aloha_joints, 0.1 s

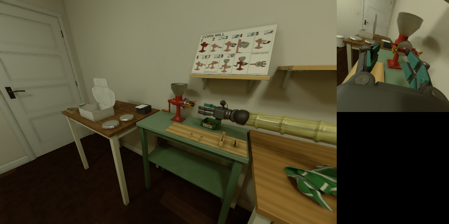R joints 120 55 59 100 46 -15 59, 888 -174 1032, 61 79 0, 79 -61 0, 70. Torso joints 396. Camera 143 7 1284, 93 7 -36, 8 -100 0
[2.100, 0.966, 1.031, 1.753, 0.795, -0.268, 1.035, 0.63, 0.396]

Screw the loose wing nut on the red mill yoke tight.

done
